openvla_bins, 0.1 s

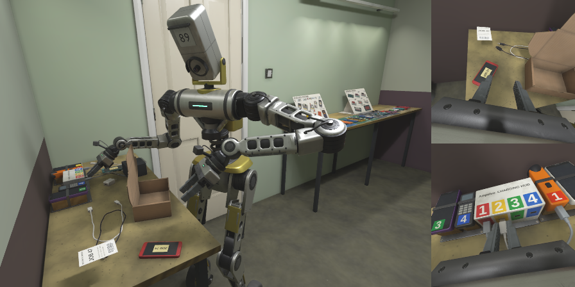R -628 153 1174, -64 74 -20, -53 -23 82, 15. L -99 160 752, -73 69 4, -22 -28 93, 46. Base. Camera 523, -3 -96 -29

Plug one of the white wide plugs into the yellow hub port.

127 129 127 128 128 128 0 128 128 128 128 128 128 107 128 128 128
